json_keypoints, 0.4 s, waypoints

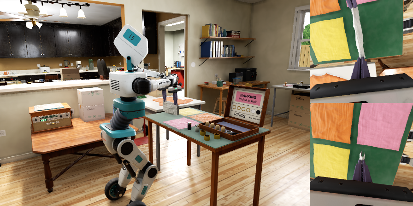R 579 81 139, 9 -1 -100, -100 3 -9, 2. L 586 271 139, 10 0 -100, -99 4 -10, 2. Base. Camera -656 -1470 578, 53 82 -21, 84 -54 -2
{"right": {"points": [568.1, 81.8, 258.6, 590.3, 80.3, 140.2, 568.3, 81.0, 138.1]}, "left": {"points": [574.6, 271.4, 258.5, 575.4, 271.2, 138.0, 597.1, 270.4, 140.1]}, "base": [0.0, 0.0, 0.000]}

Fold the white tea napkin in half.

{"right": {"points": [568.1, 81.7, 258.5, 590.8, 80.0, 140.1, 567.7, 80.7, 137.9]}, "left": {"points": [574.6, 271.4, 258.4, 574.9, 271.4, 137.9, 597.7, 270.6, 140.1]}, "base": [0.1, 0.0, 0.000]}
